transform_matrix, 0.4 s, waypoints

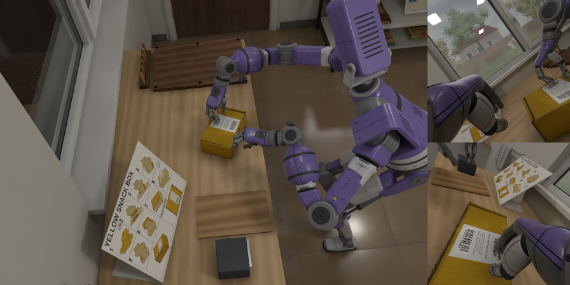R 616 -164 92, -8 1 -100, 60 80 -4, 29, tips 15 25 124, 21 68 125, 4 69 125, -12 69 121. L 527 62 172, 52 -12 -85, -82 20 -53, 21, tips 15 -29 124, 21 -65 125, 4 -65 125, -13 -65 121. Base. Camera 537 999 1429, 6 -60 -80, -100 -1 -7
right matrix: -0.798 0.597 -0.077 0.616 0.598 0.801 0.008 -0.164 0.066 -0.040 -0.997 0.092; gripper: 0.029; thumb: 0.015 0.025 0.124; index: 0.021 0.068 0.125; middle: 0.004 0.069 0.125; ring: -0.012 0.069 0.121
left matrix: -0.237 -0.824 0.515 0.527 -0.972 0.203 -0.122 0.062 -0.004 -0.529 -0.848 0.172; gripper: 0.021; thumb: 0.015 -0.029 0.124; index: 0.021 -0.065 0.125; middle: 0.004 -0.065 0.125; ring: -0.013 -0.065 0.121
base: 0.000 0.000 0.000

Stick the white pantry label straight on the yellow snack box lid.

right matrix: -0.726 0.687 -0.028 0.598 0.686 0.727 0.028 -0.184 0.039 0.001 -0.999 0.127; gripper: 0.031; thumb: 0.015 0.025 0.125; middle: 0.004 0.072 0.127
left matrix: -0.237 -0.824 0.514 0.528 -0.972 0.203 -0.122 0.062 -0.004 -0.529 -0.849 0.172; thumb: 0.015 -0.029 0.125; index: 0.021 -0.064 0.125; middle: 0.004 -0.065 0.126; ring: -0.013 -0.066 0.122
